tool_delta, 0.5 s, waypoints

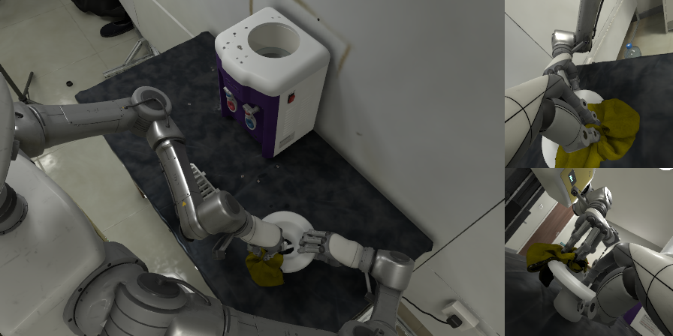R 160 1022 358, -63 72 28, -67 -69 28, 16, tips 16 34 134, 26 66 136, 7 66 136, -11 71 132. L 43 985 337, 0 100 0, -100 0 10, 3, tips 16 -37 135, 26 -53 135, 5 -60 136, -12 -52 131. Base. Camera 1088, 1 85 52, 100 -1 0

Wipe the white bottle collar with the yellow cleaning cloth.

R500500500500500501485t504534486i497480492m499488495r500494499 L530450501500500500497t505462482i493521489m501512493r500501500 B500500500
